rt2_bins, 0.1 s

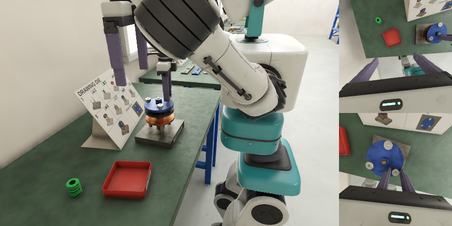R 387 -99 1019, 0 0 -100, 7 -100 0, 33. L 366 238 1236, 0 0 -100, 0 -100 0, 128. Base. Camera 112 724 1394, 28 -84 -47, -96 -29 -5

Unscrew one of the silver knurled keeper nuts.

0 128 128 128 128 128 83 188 128 128 128 128 128 128 0 128 128 128
